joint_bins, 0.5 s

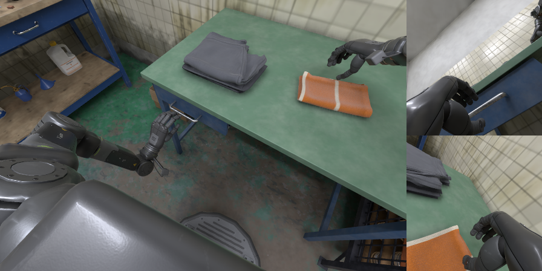R joints 91 23 -94 44 117 -38 -33, 735 -141 917, 18 16 -97, 74 62 24, 40, tips 15 19 124, 21 74 126, 4 74 125, -12 75 121, -28 77 109. L joints 38 54 -108 78 -92 -96 161, 429 332 736, 96 -18 -21, -21 4 -98, 36, tips 15 -22 124, 21 -73 125, 4 -72 125, -13 -73 122, -27 -75 110. Torso joints 250. Base. Head 26 54. Camera 96 33 1324, 46 25 -85, 43 -90 -3

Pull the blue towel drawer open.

128 128 128 128 128 128 128 107 128 128 128 128 128 128 128 128 128 128 128 128 128 128 128 135 122 133 122 131 139 130 95 128 128 128 128 128 128 128 128 128 128 128 128 128 128 128 128 128 128 128 128 128
